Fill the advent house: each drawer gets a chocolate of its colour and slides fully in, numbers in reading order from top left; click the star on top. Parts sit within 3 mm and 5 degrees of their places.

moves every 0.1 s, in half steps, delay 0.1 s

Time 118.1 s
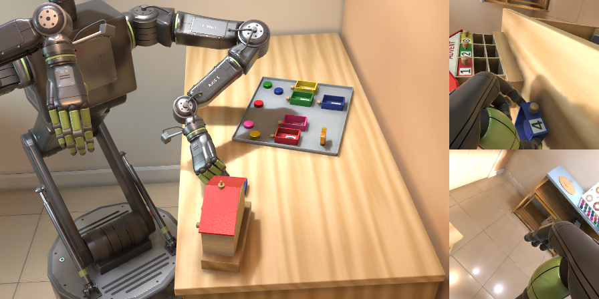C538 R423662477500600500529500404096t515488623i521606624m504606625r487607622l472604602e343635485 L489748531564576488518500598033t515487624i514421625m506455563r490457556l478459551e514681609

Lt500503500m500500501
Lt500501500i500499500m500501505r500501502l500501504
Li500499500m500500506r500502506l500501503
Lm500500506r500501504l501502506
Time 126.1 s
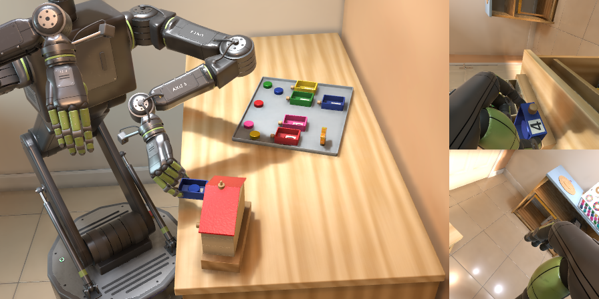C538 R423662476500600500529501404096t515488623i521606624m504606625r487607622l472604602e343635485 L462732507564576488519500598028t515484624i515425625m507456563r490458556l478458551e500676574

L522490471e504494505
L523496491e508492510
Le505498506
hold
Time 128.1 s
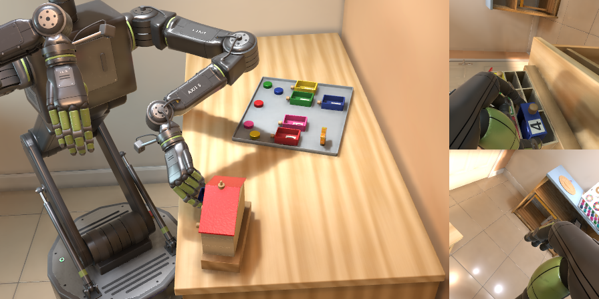C538 R423662477500600500529500404096t515488623i521606624m504606625r487607622l472604602e343635485 L477732500564576488518500598029t515484624i515424625m506455563r490457556l478458551e505675581

L499498502t500503500i500497500m500501500r500501500
Lt500505500i500496500
Li500496500m500501505r500500503l500501504
Lt500502500m500500506r500501503l500501503
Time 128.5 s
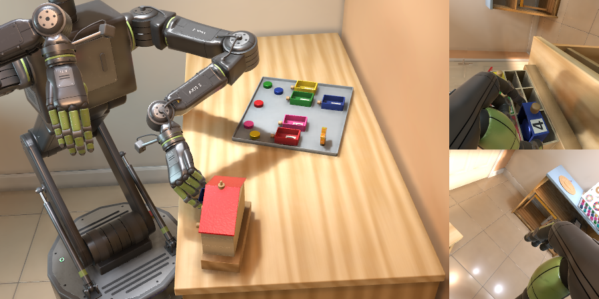C538 R423662476500600500529500404096t515488623i521606624m504606625r487607622l472604602e343635485 L477732500564576489518500598036t515489624i515419625m507456564r490458557l478459552e505675581

Lm500500506r500501507l501502506
L496498502t500499500m500500506l500501503
L484500506m500500505r500500504l500500503
L471500514499502497500r500500502l500500502
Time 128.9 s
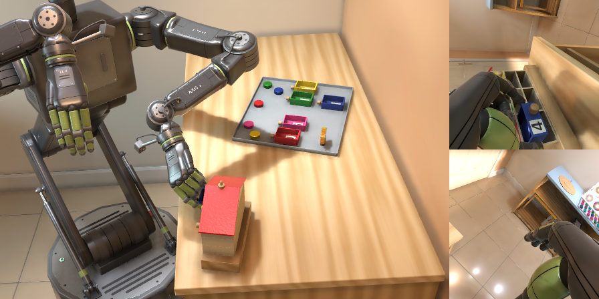C538 R423662477500600500529500404096t515488623i521606624m504606625r487607622l472604602e343635485 L476732501564576489518500598036t515489624i515418625m507457573r490459564l478460557e504675580

L461502529500502493500r500500502e491500484
L463504540500502493500e490500486
L480502537499500494500r500500501l501500501
L500500529
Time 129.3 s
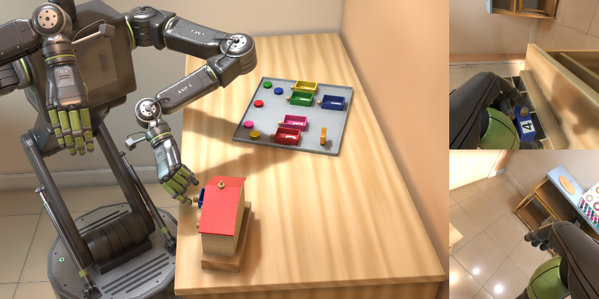C538 R423662477500600500529500404096t515488623i521606624m504606625r487607622l472604602e343635485 L469733507567573487519500598036t515489624i515418625m506456574r490459565l478461559e503676578

L517500514
L525498503
L531498497
L532498495
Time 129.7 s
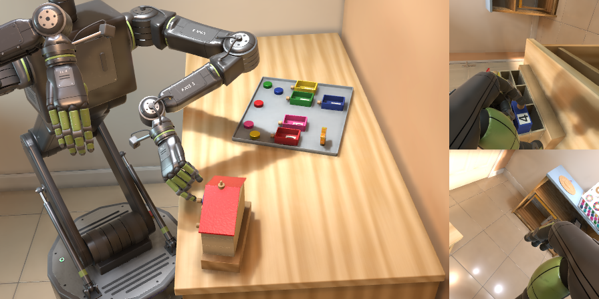C538 R423662476500600500529500404096t515488623i521606624m504606625r487607622l472604602e343635485 L474733509568573488519500598036t515489624i515418625m506456574r490459566l479461559e505675582

L527498496
L517498500
L509498501
L500498500
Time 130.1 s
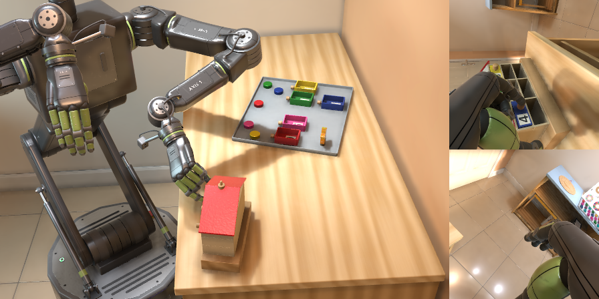C538 R423662477500600500529500404096t515488623i521606624m504606625r487607622l472604602e343635485 L478733508568573488519499598036t515489624i515418625m506456574r490459566l479461559e507675585

L486496503
L474496506
L468496507
L473494508
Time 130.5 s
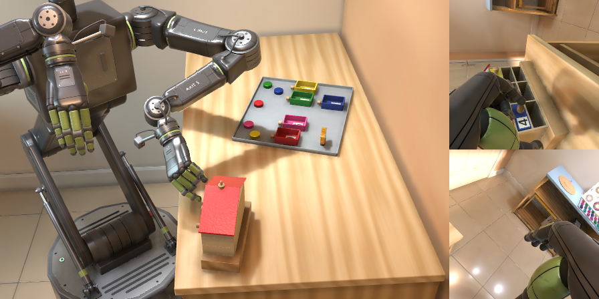C538 R423662476500600500529500404096t515488623i521606624m504606625r487607622l472604602e343635485 L474732509568573488519499598036t515489624i515418625m506456574r490459566l479461559e505676582

L482494505
hold
hold
hold
L508500520501500503500t500495500i500505500e513494521
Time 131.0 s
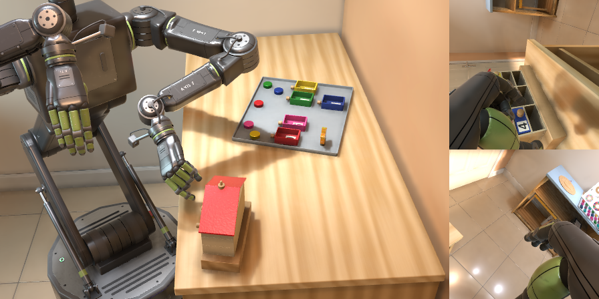C538 R423662476500600500529500404096t515488623i521606624m504606625r487607622l472604602e343635485 L472732509568573488519499598036t515489624i515418625m506456574r490459566l479461559e505676581

L518502544502498508500e524494546
L531502568501496516500t500495500i500505500e536492578
L543506585503496521500t500499500i500502500
L553506597502496526500t501492499i501509499m500500499r500500499l500500499
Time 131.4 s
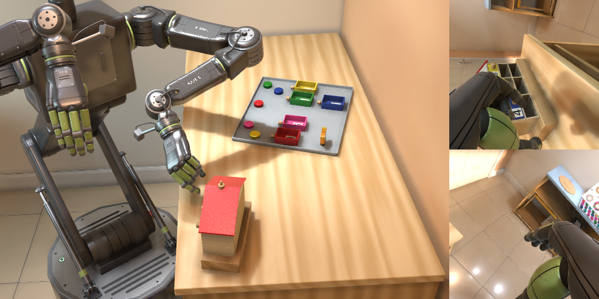C538 R423662476500600501529501404096t515488623i521606624m504606625r487607622l472604602e343635485 L476733519562578489517500599028t515484624i515423625m506456574r490459566l479461559e511674597

L555508603504496527500t500497500i500504500m499500500r500501500l500501500
L558508607504494527500t501490499i501510499m500500498r500500498l500500499
L559508608504494527500t500502501i500496501m500500501r500500501l500500501
L557508614504494527500
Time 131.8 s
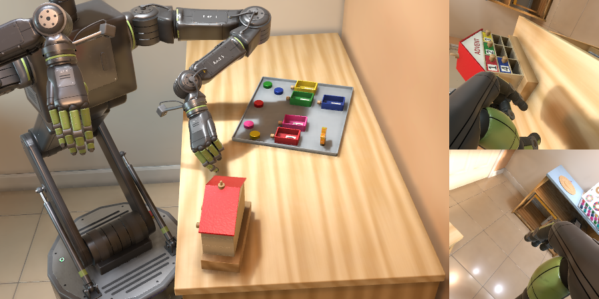C538 R423662477500600500529500404096t515488623i521606624m504606625r487607622l472604602e343635484 L488735542545589493513501599017t516476624i516432625m506456573r490460565l479461559e514674634

L554508619504494527500
L549508623504494527500i499498500
L543508624504494527500e402504646
L540508622504496527500
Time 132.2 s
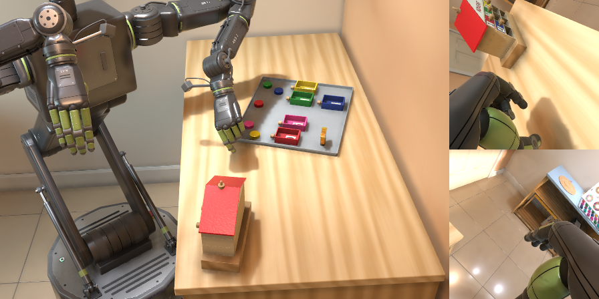C538 R423662477500600500529500404096t515488623i521606624m504606625r487607622l472604602e344635484 L499738568526596497509501600025t515481625i515425626m506456574r490460566l478461560e497674670

L536508617504496527500
L535508611505496525500e419500568
L532506599504496522500
L523504576502498518500
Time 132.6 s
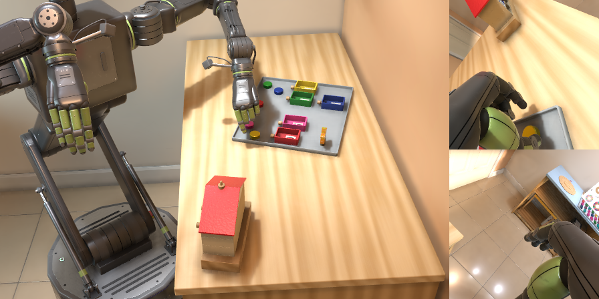C538 R423662477500600500529500404096t515488623i521606624m504606625r487607622l472604602e344635485 L506740592508600499505501600025t515481625i515425626m506456574r490460566l478461560e479674686

L515502552501498513500
L507500524
hold
L498498499502500501500
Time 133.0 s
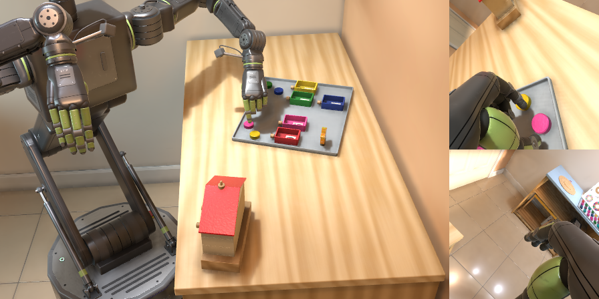C538 R423662477500600500529500404096t515488623i521606624m504606625r487607622l472604602e343635484 L509740602501600499503501600025t515481625i515425626m506456574r490460566l478461560e475674689

hold
hold
hold
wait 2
L498500496
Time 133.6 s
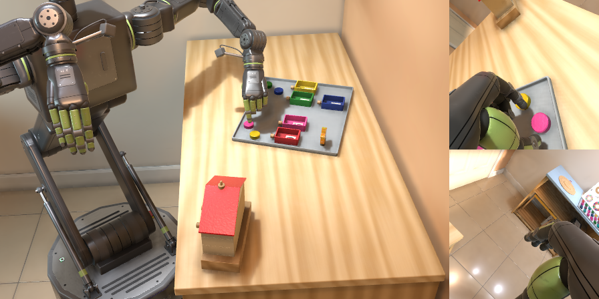C538 R423662477500600500529500404096t515488623i521606624m504606625r487607622l472604602e344635485 L509740602500600500503500600025t515481625i515425626m506456574r490460566l478461560e476674688

hold
hold
hold
L496512499
L493528500502500501500t500494500i500506500
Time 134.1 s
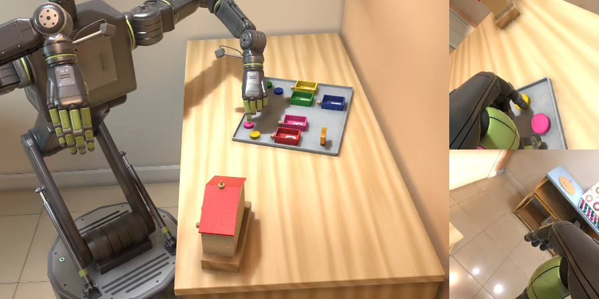C538 R423662477500600500529500404096t515488623i521606624m504606625r487607622l472604602e344635485 L509741601500600500503500600025t515481625i515425626m506456574r490460566l478461560e476674688

L494534498
L497530498t499494500i500506500
L497518498t499495500i500507500
Lt500499499i500503499
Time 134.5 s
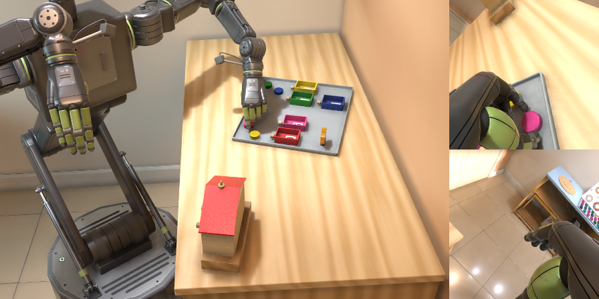C538 R423662477500600500529500404096t515488623i521606624m504606625r487607622l472604602e344635485 L508748601499600500503500600016t515475625i515431626m506456574r490460566l478461560e478674687

Lt501494498i501507498m500500499r500500499l501500499
Lt501488497i501511497m500500497r500500497l501500497
Lt501484496i502514496
Lm500500497r500500497l501500497
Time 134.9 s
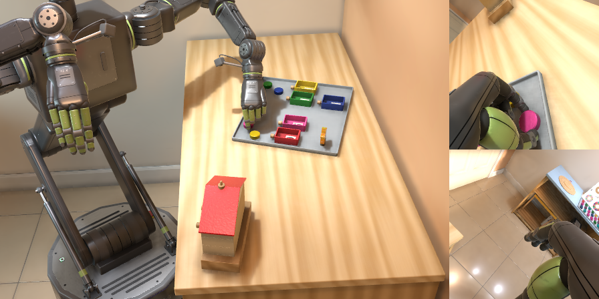C538 R423662477500600500529500404096t515488623i521606624m504606625r487607622l472604602e344635485 L508748601500600500503500600013t515473624i515434625m506456572r490460564l479461558e478674687

L498492499m500500497r500500497
L500472500t501487497m500500497r500500497l500500498
L507452500501496498500m500500497r500500497l500500498e488504507
L535454495500478500500e495506504
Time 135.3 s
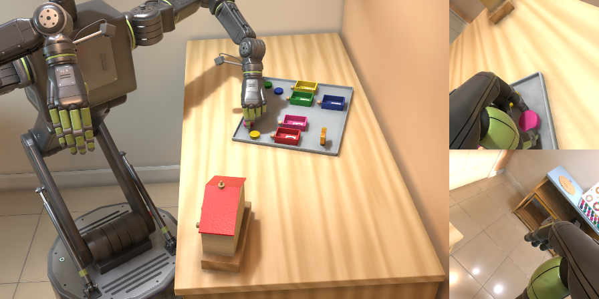C538 R423662477500600500529500404096t515488623i521606624m504606625r487607622l472604602e344635485 L509745601500600500503500600012t515473624i515434625m506456569r490460561l479461555e477674688

L566466492500456500500m500500497r500499497l500499498
L592480490500442500500
L601494491500436500500m500500497l500499498
L602498492499436497500r500499498
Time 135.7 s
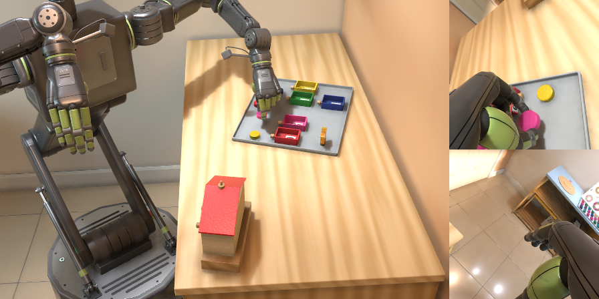C538 R423662477500600500529500404096t515488623i521606624m504606625r487607622l472604602e344635485 L524739600499600500470499595012t515473624i515434625m507456565r490459558l479460553e482673685

L594498497499440497500
L573498504501452498500m500499499r499499499l500499499
L546498510501466498500
L522498507499482497500
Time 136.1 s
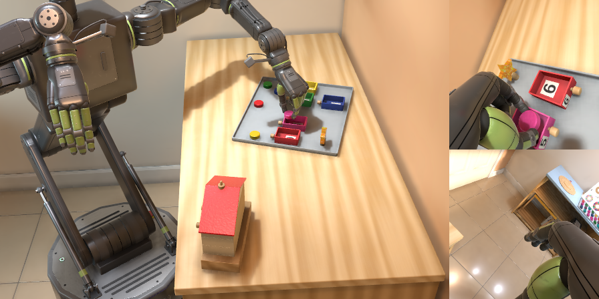C538 R423662477500600500529500404096t515488623i521606624m504606625r487607622l472604602e343635484 L542739600499600501435499576013t515473624i515434625m507456563r490458556l478459551e487672680

hold
hold
L497498501
L500500500
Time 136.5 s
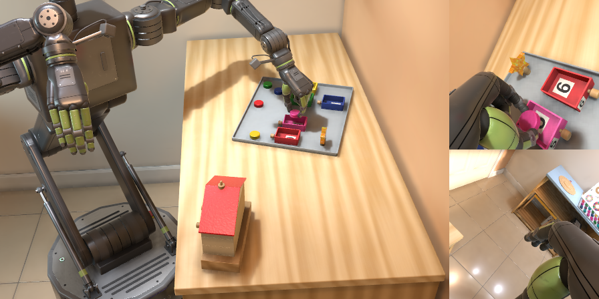C538 R423662477500600500529500404096t515488623i521606624m504606625r487607622l472604602e343635484 L544739601500600500432500573013t515473624i515434625m507455563r490458556l478458551e487672680

L501514496500502500500e505506493
L500528493500506500500e511508488
L501532496
L501530498t501490498i501510498r500499500
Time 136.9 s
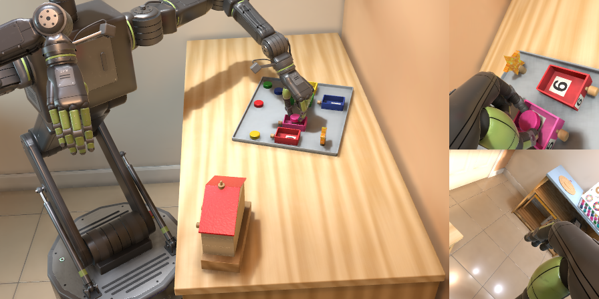C538 R423662477500600500529500404096t515488623i521606624m504606625r487607622l472604602e343635485 L545744600500600500433500575013t515473624i515434625m507455563r490458556l478458551e489673679

L498518499t500497499i500503499
Lt500501500i500499500r500501500
Lt500503500i500497500r500501500
Lt500503500
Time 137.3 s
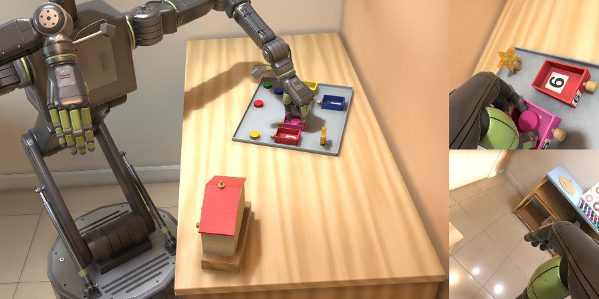C538 R423662477500600500529500404096t515488623i521606624m504606625r487607622l472604602e343635485 L545747600500600500434500575016t515475624i515431625m507455563r490459556l478458551e490673678

hold
Lm500501502r500500502l500501501
Lt500501500i500499500m500501504
Ll500500501
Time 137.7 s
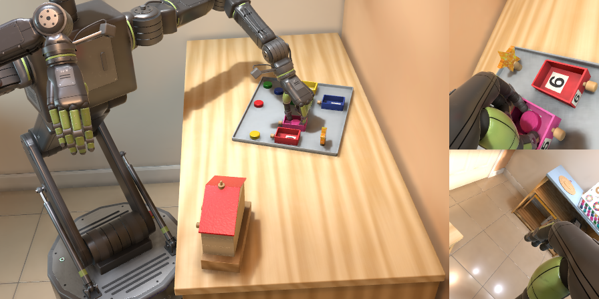C538 R423662477500600500529500404096t515488623i521606624m504606625r487607622l472604602e343635485 L545747600500600500434500575018t515477624i515430625m507456565r490459558l478459552e490673678

Lr500500502l501500502
hold
hold
L497476501
L494456501501504498500t500506500i500494500m500500502r500501501l500501501
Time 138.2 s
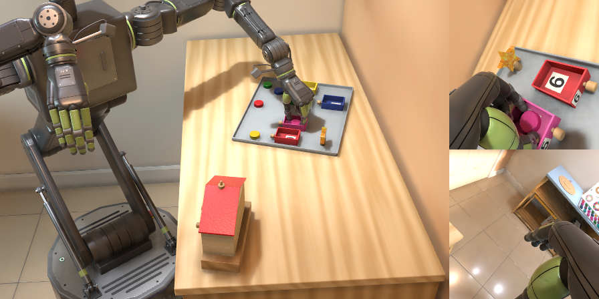C538 R423662477500600500529500404096t515488623i521606624m504606625r487607622l472604602e343635485 L545745600500600500433500575019t515477624i515430625m507456567r490459560l478459554e489673678

L488460499503518488500t500511500i500489500m500500504r500502503l500501504
L483476500507534476500t500510500i500490500m500500505r500501505
L481490504508544467500m500500504l501501504
L481496504508548464500m500500503r500500502l500500502e475498522
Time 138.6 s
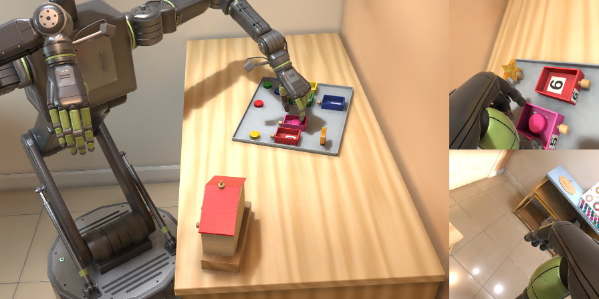C538 R423662477500600500529500404096t515488623i521606624m504606625r487607622l472604602e343635485 L542740600516599502452506587035t515488624i515419625m507456572r490460564l478461558e485672682

L479498503509550462500r500500502l500500501e476498520
L478500504510550464500l500500501e476496517
L477502506509548465500
L479502505508548464500
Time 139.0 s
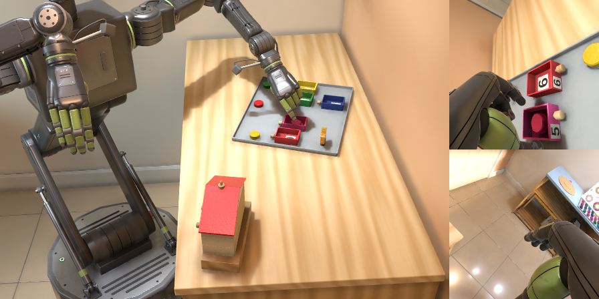C538 R423662477500600500529500404096t515488623i521606624m504606625r487607622l472604602e343635485 L539740601543590498489508599036t515489624i515418625m507456574r490460566l478461560e480671686

L479500505509548465500
L482500505508544467500e483492510
L486500503505536475500
L490500500504524483500
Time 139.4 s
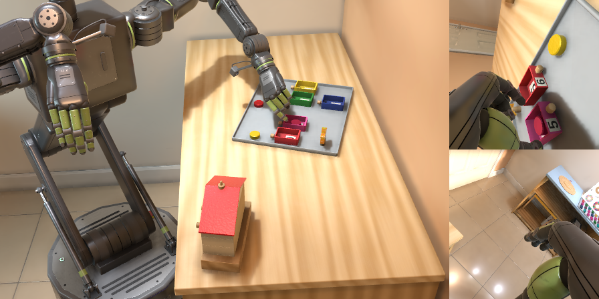C538 R423662477500600500529500404096t515488623i521606624m504606625r487607622l472604602e343635484 L536739602560579485521502598036t515489624i515418625m507456574r490460566l478461560e476669688

L494500501504512491500
Lm500500501
L498498499500502500500
hold
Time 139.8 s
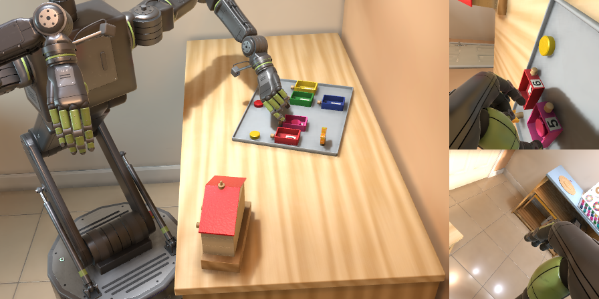C538 R423662477500600500529500404096t515488623i521606624m504606625r487607622l472604602e343635484 L536740602562576483527500596036t515489624i515418625m507456574r490460566l478461560e475670689

hold
L504512498
L509524497t500494500i500505500
L508530496t500490500
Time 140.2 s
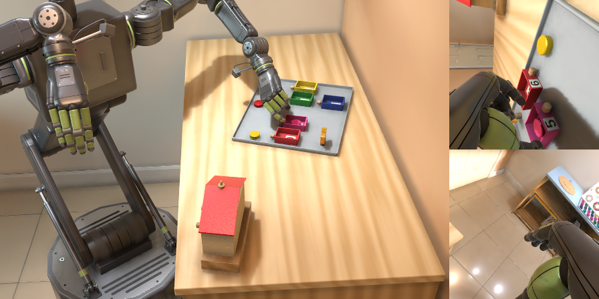C538 R423662477500600500529500404096t515488623i521606624m504606625r487607622l472604602e343635484 L537742602562576483527500596034t515487624i515419625m507456575r490460566l478461560e477671688

L501528498t500495500i500505500
L498514499t500501500i500501500
Lt503493499i502510499m500500499r500500499l501500499
L498500499t502490499i501511499m500500497r500500497l501500498
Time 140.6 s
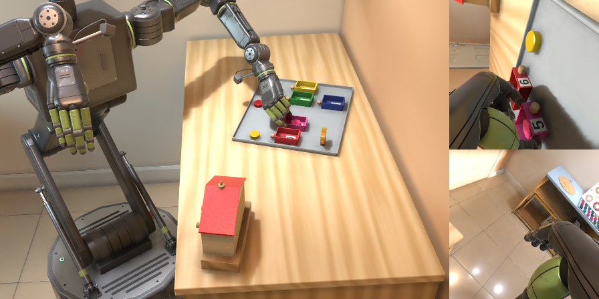C538 R423662477500600500529500404096t515488623i521606624m504606625r487607622l472604602e343635484 L537746602562576483527500596030t514485624i515422625m507456574r490460566l479461559e478672687

Lt502489499i501511499l501500497
Lt501488499i501512499m500500497r500500497
Lt502486498i502513498m500500497r500500497l500500498
L498496499t502485498i502514498m500500497l500499498
L498482499t502484497i502515497m500500497r500499498
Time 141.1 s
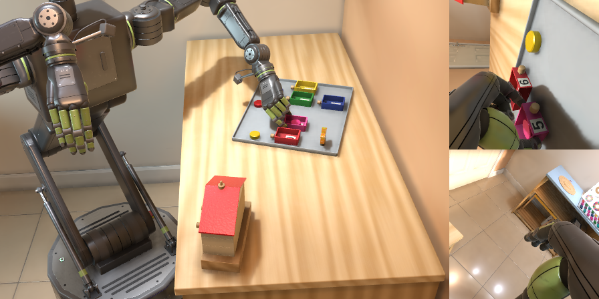C538 R423662477500600500529500404096t515488623i521606624m504606625r487607622l472604602e344635484 L537746602562576483527500596029t514484624i515423625m507456570r490460562l479461556e478672687

L497468498t501483497i501516497m500500497r500499498l500499498
L490462490t501482497i501517497
L484464481t502481497i502519497m500499498r500499498l500499498
L479468474500498500500t501480496i502520496m500499498
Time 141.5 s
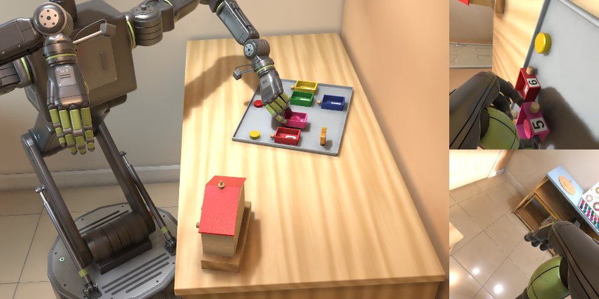C538 R423662477500600500529500404096t515488623i521606624m504606625r487607622l472604602e343635484 L536740600562577483527500596028t515483624i515423625m507456566r490459559l479460554e477669687

L474472470t501479496i502521496r500499498
L472480466t501477495i502522495m500500499l500500499
L473488465
L473494462500498500500t502476495i503523495m500500498r499499499l500499499
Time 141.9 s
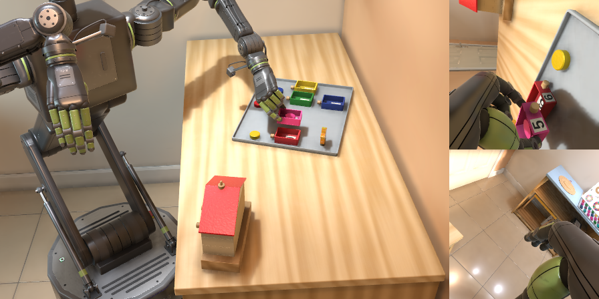C538 R423662477500600500529500404096t515488623i521606624m504606625r487607622l472604602e343635484 L531736594562577483526500597028t515483624i514423625m507455565r490458557l478459552e479668686

L474496460
L473496458e515532489
L473496455498498499500
L472496452
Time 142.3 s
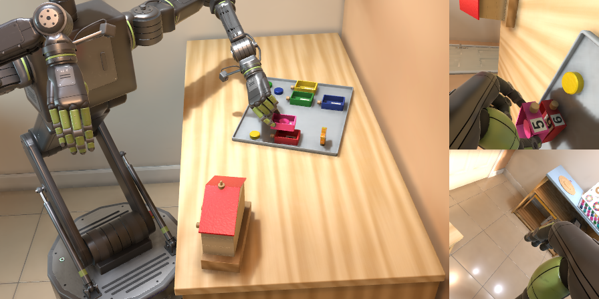C538 R423662477500600500529500404096t515488623i521606624m504606625r487607622l472604602e344636485 L525735585562577484525500597028t515483624i514423625m507455563r490458557l478458551e483675684

L473494448
L469496440
L465494430500498500500
L459492421
